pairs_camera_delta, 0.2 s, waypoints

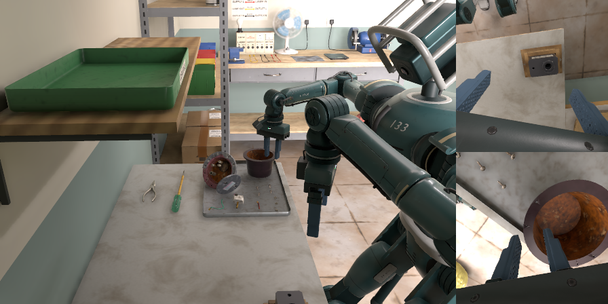R 162 8 1523, 0 92 39, -82 -22 53, 32. L 177 122 818, 1 92 40, -33 38 -86, 110. Base. Camera 703, -1 -92 -39

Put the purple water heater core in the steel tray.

R: position x=+2 y=-33 z=-15 rotation rx=+0.2 ry=+0.1 rz=+0.1 | L: position x=+0 y=+0 z=+0
